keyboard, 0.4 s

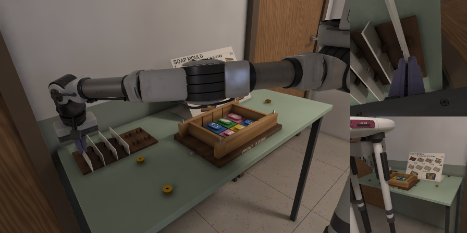R -330 375 576, -15 97 19, -80 0 -60, 2. Base. Camera 445, -3 44 90, 100 7 0

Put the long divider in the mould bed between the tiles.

> d53 r72 w15 k2 e10 x2
